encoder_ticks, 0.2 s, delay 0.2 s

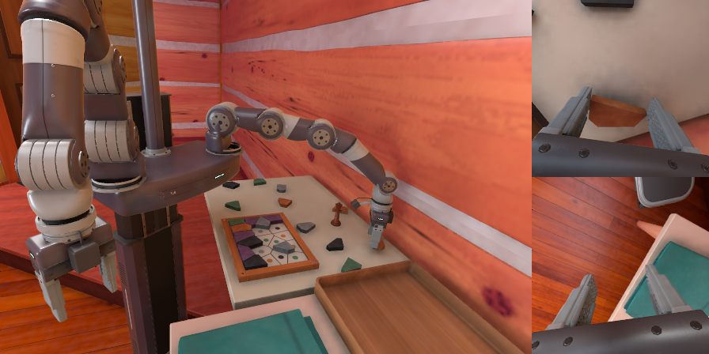R joints 38 12 21 117 0 30 -37, 308 -381 251, -1 0 -100, 1 100 0, 65. L joints 28 90 -5 43 -1 52 -6, 551 452 38, 0 1 -100, -36 93 1, 74. Torso joints 888. Base. Camera 731 -504 614, -53 76 -38, 80 59 5
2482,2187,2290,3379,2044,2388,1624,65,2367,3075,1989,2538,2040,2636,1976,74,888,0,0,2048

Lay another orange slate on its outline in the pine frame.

2482,2187,2290,3379,2044,2388,1623,65,2360,2917,2054,2729,2048,2538,1814,65,888,0,0,2048
